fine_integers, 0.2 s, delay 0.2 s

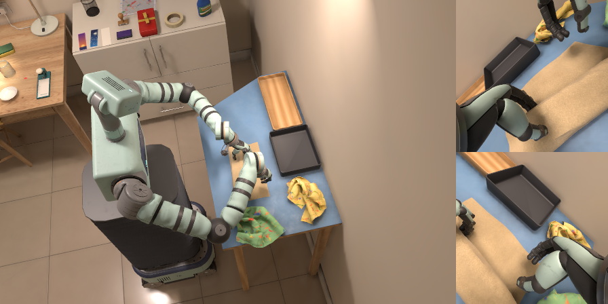R 502 -111 77, -42 10 -90, 90 -2 -43, 35, tips 12 16 104, 18 63 105, 4 63 105. L 460 38 27, -21 -9 -97, -98 4 21, 36, tips 12 -15 105, 18 -63 106, 3 -64 106. Base. Camera 356 -901 1616, 3 53 -85, 98 -20 -9
50207,-11080,7653,-19808,-18988,3365,3466,1221,1584,10424,1793,6289,10516,352,6331,10501,46016,3774,2739,20360,-20972,-1174,3607,1234,-1493,10459,1780,-6344,10579,311,-6376,10555,0,0,0

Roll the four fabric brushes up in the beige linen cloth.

50426,-11396,7530,-20211,-19448,2972,2944,1278,1822,10424,1793,6089,10516,352,6181,10501,46313,3924,4369,20441,-21066,-1050,3216,1234,-1692,10459,1780,-6144,10579,311,-6227,10556,0,-7,0
